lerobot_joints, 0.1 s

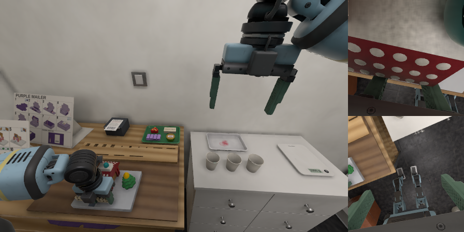R joints 127 18 -72 85 -69 115 -105, 425 -73 442, 0 0 -100, 0 -100 0, 110. L joints 82 75 -90 131 70 -77 67, 320 331 46, 1 0 -100, 15 -99 0, 49. Torso joints 486. Base. Camera 141 19 579, 82 18 -54, 21 -98 0
{"right_j1.pos": 127.1, "right_j2.pos": 18.3, "right_j3.pos": -71.9, "right_j4.pos": 85.1, "right_j5.pos": -69.2, "right_j6.pos": 115.3, "right_j7.pos": -104.9, "right_grip.pos": 100, "left_j1.pos": 81.7, "left_j2.pos": 75.3, "left_j3.pos": -89.9, "left_j4.pos": 130.8, "left_j5.pos": 69.7, "left_j6.pos": -76.8, "left_j7.pos": 66.6, "left_grip.pos": 45, "t1.pos": 485.9, "forward.pos": 0.0, "left.pos": 0.0, "turn_left.pos": 0.0}

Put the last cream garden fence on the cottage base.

{"right_j1.pos": 127.1, "right_j2.pos": 18.2, "right_j3.pos": -71.9, "right_j4.pos": 85.1, "right_j5.pos": -69.2, "right_j6.pos": 115.3, "right_j7.pos": -105.0, "right_grip.pos": 100, "left_j1.pos": 81.6, "left_j2.pos": 75.3, "left_j3.pos": -89.9, "left_j4.pos": 130.8, "left_j5.pos": 69.5, "left_j6.pos": -76.8, "left_j7.pos": 66.7, "left_grip.pos": 58, "t1.pos": 485.8, "forward.pos": -0.1, "left.pos": 0.1, "turn_left.pos": 0.0}
